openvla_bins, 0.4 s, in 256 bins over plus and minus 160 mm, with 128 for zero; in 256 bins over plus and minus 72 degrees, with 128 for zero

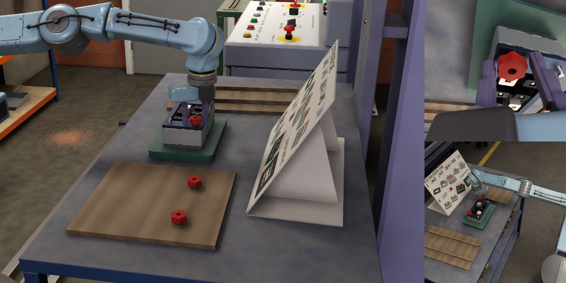R -24 -57 1333, 0 90 43, -96 12 -26, 37. Base. Camera 615, 0 -90 -43

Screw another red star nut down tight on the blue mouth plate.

121 125 134 129 56 94 130 128 128 128
